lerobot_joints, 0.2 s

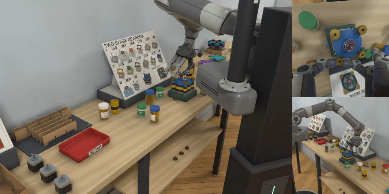R joints -37 72 -64 97 51 91 169, 604 -2 110, -8 23 -97, -33 91 24, 17, tips 0 -24 158, 30 99 175, 0 17 161, -30 95 176. Torso joints 895. Base. Camera -662 644 647, 85 -29 -44, -32 -95 1
{"j1.pos": -36.7, "j2.pos": 71.8, "j3.pos": -64.2, "j4.pos": 97.5, "j5.pos": 50.6, "j6.pos": 91.5, "j7.pos": 168.7, "grip.pos": 11, "thumb_x.pos": 0.0, "thumb_y.pos": -23.7, "thumb_z.pos": 158.1, "index_x.pos": 30.3, "index_y.pos": 99.3, "index_z.pos": 174.9, "middle_x.pos": 0.0, "middle_y.pos": 17.0, "middle_z.pos": 160.7, "ring_x.pos": -30.3, "ring_y.pos": 95.1, "ring_z.pos": 176.1, "t1.pos": 894.9, "forward.pos": 0.0, "left.pos": 0.0, "turn_left.pos": 0.0}

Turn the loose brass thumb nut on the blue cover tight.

{"j1.pos": -36.5, "j2.pos": 71.6, "j3.pos": -63.9, "j4.pos": 97.3, "j5.pos": 50.2, "j6.pos": 91.4, "j7.pos": 167.9, "grip.pos": 2, "thumb_x.pos": 0.0, "thumb_y.pos": -22.7, "thumb_z.pos": 157.6, "index_x.pos": 30.3, "index_y.pos": 99.0, "index_z.pos": 175.1, "middle_x.pos": 0.0, "middle_y.pos": 14.0, "middle_z.pos": 159.7, "ring_x.pos": -30.3, "ring_y.pos": 94.7, "ring_z.pos": 176.3, "t1.pos": 894.9, "forward.pos": 0.0, "left.pos": 0.0, "turn_left.pos": 0.0}
